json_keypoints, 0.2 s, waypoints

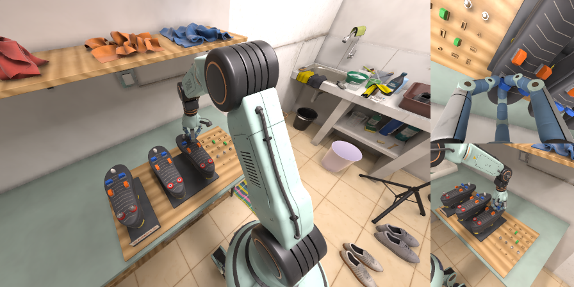R 519 -59 182, 0 5 -100, -2 100 5, 9, tips 0 -13 145, 11 7 145, -10 6 145. Base. Camera 35 163 714, 53 -40 -75, -60 -80 0
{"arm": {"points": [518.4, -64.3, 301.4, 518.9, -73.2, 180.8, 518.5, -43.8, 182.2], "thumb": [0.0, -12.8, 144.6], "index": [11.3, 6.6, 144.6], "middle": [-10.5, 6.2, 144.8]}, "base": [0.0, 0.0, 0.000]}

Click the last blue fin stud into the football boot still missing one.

{"arm": {"points": [518.2, -64.3, 295.6, 518.7, -68.5, 175.2, 518.4, -48.5, 176.2], "thumb": [0.0, 3.9, 134.9], "index": [-12.6, -4.5, 128.5], "middle": [13.5, -5.1, 128.7]}, "base": [0.0, 0.1, 0.000]}
